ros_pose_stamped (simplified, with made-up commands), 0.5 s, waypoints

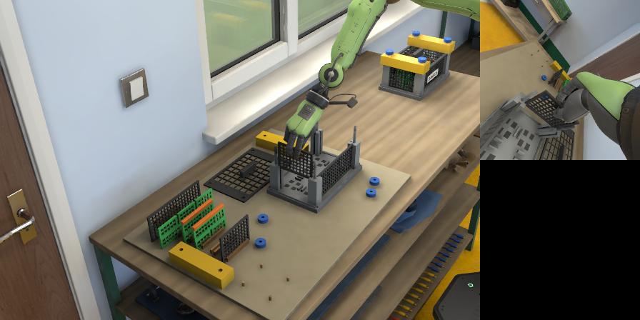R 509 -565 180, 8 -27 -96, 100 6 6, 0, tips 15 39 124, 24 54 125, 7 54 125, -10 43 56. Base. Camera 1598 194 1037, -62 -55 -55, -63 77 -6
pose: {position: {x: 0.5088, y: -0.5646, z: 0.1800}, orientation: {x: 0.683, y: 0.717, z: -0.071, w: 0.121}}
gripper: {position: 0.0003}
thumb: {thumb_x: 0.0149, thumb_y: 0.0386, thumb_z: 0.1243}
index: {index_x: 0.0238, index_y: 0.0541, index_z: 0.1255}
middle: {middle_x: 0.0066, middle_y: 0.0538, middle_z: 0.1252}
ring: {ring_x: -0.0101, ring_y: 0.0433, ring_z: 0.0560}
base: {forward: 0.0000, left: 0.0000, turn_left: 0.000}

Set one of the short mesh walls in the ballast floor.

pose: {position: {x: 0.5080, y: -0.5648, z: 0.1402}, orientation: {x: 0.683, y: 0.717, z: -0.071, w: 0.121}}
gripper: {position: 0.0000}
thumb: {thumb_x: 0.0158, thumb_y: 0.0526, thumb_z: 0.1193}
index: {index_x: 0.0224, index_y: 0.0480, index_z: 0.1233}
middle: {middle_x: 0.0059, middle_y: 0.0470, middle_z: 0.1220}
ring: {ring_x: -0.0101, ring_y: 0.0424, ring_z: 0.0559}
